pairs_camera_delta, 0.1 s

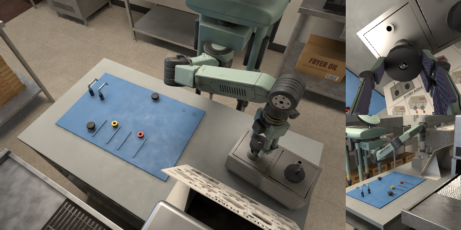R 284 91 751, 5 59 81, 33 75 -57, 56. Base. Camera 1774, -5 -59 -81

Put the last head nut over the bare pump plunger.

position x=-1 y=+1 z=+2 grip=-9 | base forward=+0 left=+0 turn_left=+0.0
